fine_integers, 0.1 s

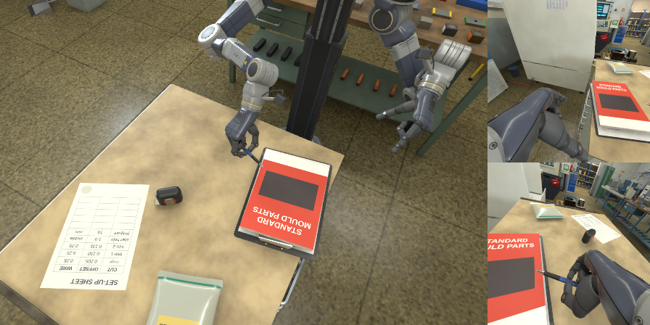R 645 9 64, 15 34 -93, 91 -42 0, 0, tips 17 35 106, 19 55 108, 6 44 67, -10 41 60, -21 41 54. L 458 342 167, 34 -51 -79, -83 -56 0, 72, tips 16 12 123, 15 -105 124, 6 -44 75, -10 -40 67, -21 -39 59. Camera 1102 230 778, -50 -25 -83, -48 88 2
64461,885,6393,-24415,-15621,-4691,0,1738,3517,10596,1866,5514,10788,632,4356,6740,-957,4123,6027,-2108,4055,5443,45847,34180,16692,23945,-12736,8244,7196,1556,1239,12299,1525,-10525,12377,593,-4389,7458,-1016,-4035,6656,-2107,-3878,5936

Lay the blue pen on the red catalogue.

65871,5868,6417,-24418,-15624,-4775,53,1763,3785,10494,1965,5214,10687,629,4366,6765,-964,4120,6028,-2075,4058,5452,45841,34182,16677,23941,-12745,8246,7192,1612,1194,12308,1513,-10547,12422,592,-4393,7454,-1020,-4052,6598,-2157,-3850,5988
